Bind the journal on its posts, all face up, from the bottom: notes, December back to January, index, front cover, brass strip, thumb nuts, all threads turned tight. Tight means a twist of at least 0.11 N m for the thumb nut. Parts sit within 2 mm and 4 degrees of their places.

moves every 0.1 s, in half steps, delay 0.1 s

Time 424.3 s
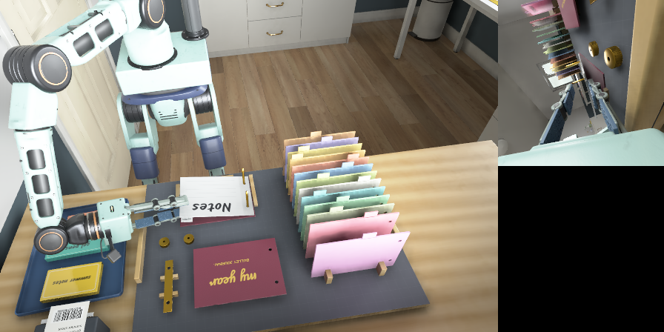C546 R446672379590519538481598498034e389586403

R462450485
R482414488496500501493
R522396489478498496500
R561394489459494490484
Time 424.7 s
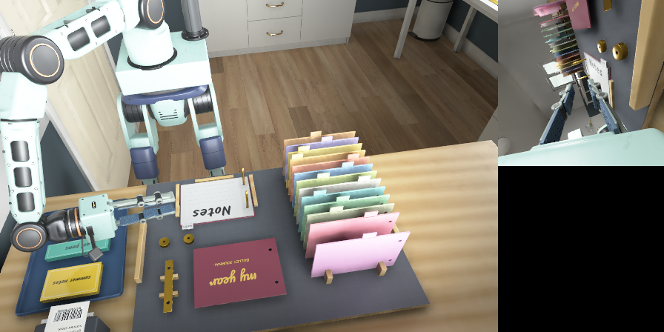C546 R439661376591520538480598497034e386579404

R587402488444492486500
R598416487435492484493
R607440486431492482500e518434522
R612468485429492482500
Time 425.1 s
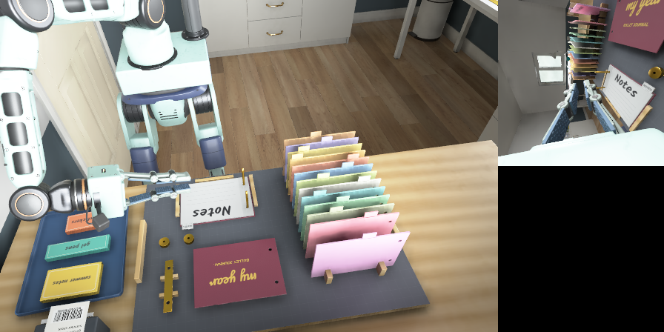C546 R456640374591525533490590458013e391557409

R615502483426492481500
R615530483426492481500
R614550481426494481500
R612558482429494482503
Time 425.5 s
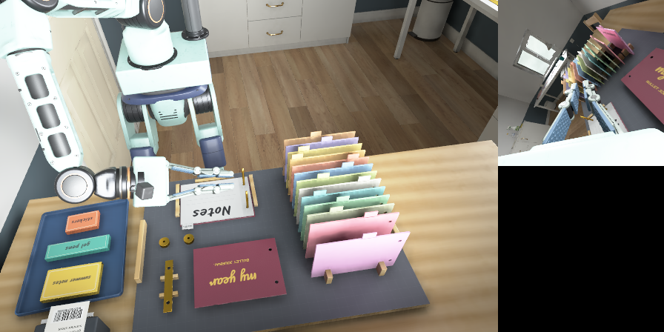C546 R481639370593529524504556417013e395554409

R613560484431494482500
R607558486438496485500
R586542493460498492495
R558526499483500497500
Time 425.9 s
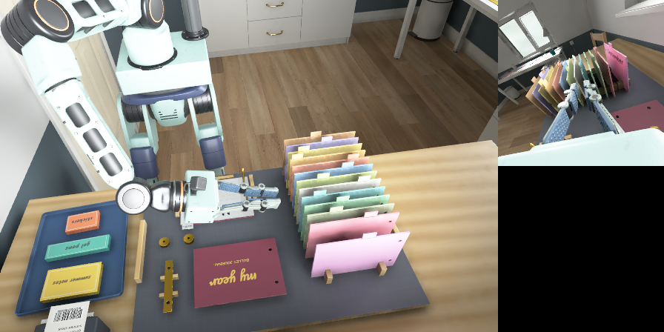C546 R505651367595526515513508401016e400568403

R529512499494502499500
hold
hold
hold
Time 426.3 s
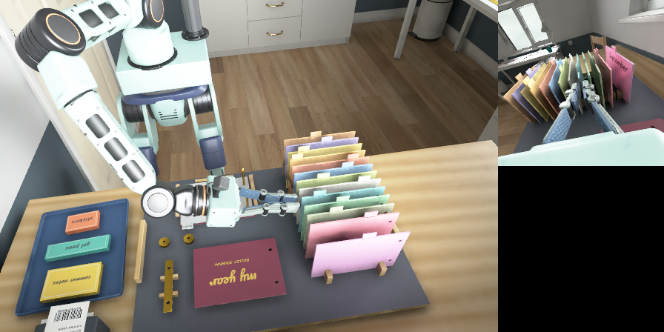C546 R513654367596526513514500401011e403572401

R500502500
hold
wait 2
R516504498500498500500
R531508495502496499500
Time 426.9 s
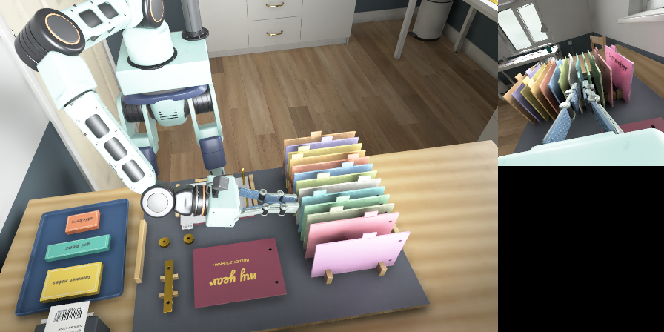C546 R512654367596526513513500401011e402572401

R538512498
R531510503
R518504502
hold
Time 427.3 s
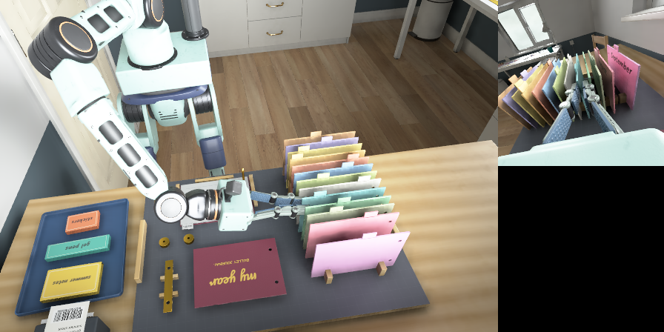C546 R519656367596525515515501401010e408576399

hold
R500500500500500500490
hold
hold
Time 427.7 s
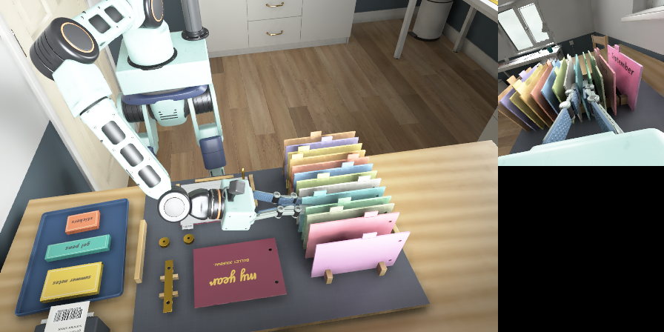C546 R520656367596525515515501401008e408576399

hold
hold
hold
R499474496
R495444496
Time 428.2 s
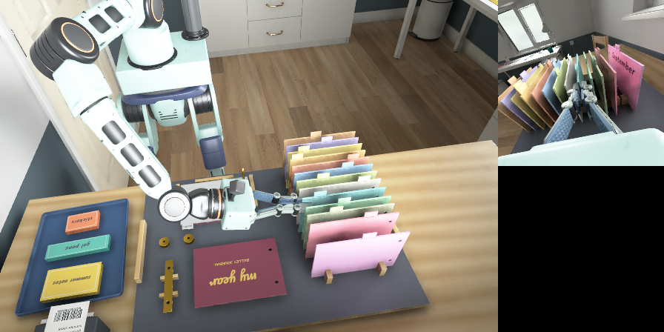C546 R520656368596525515515502401003e408576399

R480410492
R457398491497500500500
R423414488
R396438485
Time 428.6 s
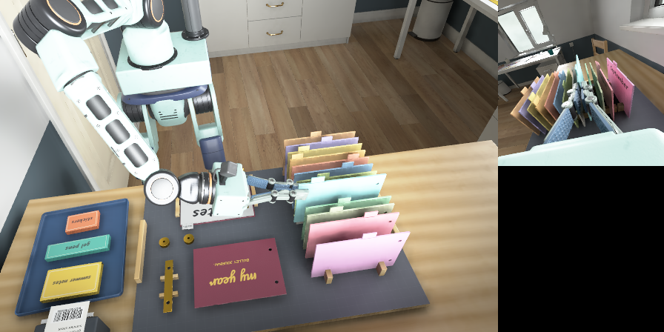C546 R515640366595526514514501401003e404562403

R380464482
R374480481
R374490481e441500520
R375498483504500499500
